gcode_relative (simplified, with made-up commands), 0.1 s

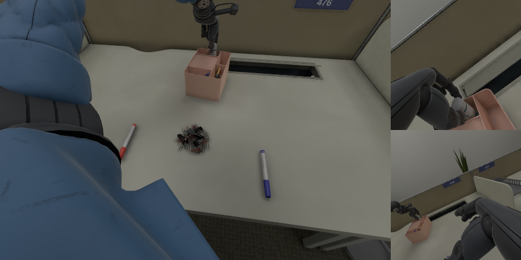R 450 -45 315, -17 83 -53, 98 21 1, 96, tips 17 -13 122, 29 106 123, 6 107 125, -18 107 121. L 634 563 126, 6 -3 -100, -74 -68 -3, 9, tips 17 -29 124, 25 -66 125, 6 -44 68, -13 -41 60. Camera 174 62 451, 39 51 -77, 79 -61 0

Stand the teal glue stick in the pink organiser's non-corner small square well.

T2 G91 G1 X-0.3 Y0.2 Z-2.3 A0.0 B0.0 C0.0 S0.0
